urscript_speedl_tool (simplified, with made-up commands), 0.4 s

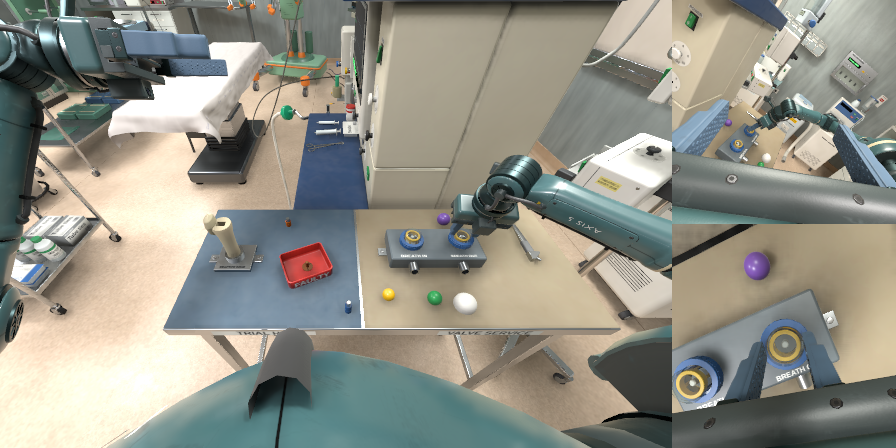R 306 449 412, 8 94 32, 98 -2 -19, 39. L -159 89 373, 98 7 21, 22 -39 -89, 110. Base. Head -9 46. Camera 537, 0 72 69, 100 0 0

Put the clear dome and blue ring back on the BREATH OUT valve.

right: speedl(in_tool([-0.004, 0.000, 0.012, 0.00, 0.00, 0.00]), a=5)
right: rq_move(174)
left: speedl(in_tool([0.000, 0.000, 0.000, 0.00, 0.00, 0.00]), a=5)
left: rq_move(0)
set_base([0.000, 0.000, 0.000])
set_head([0.00, 0.00])
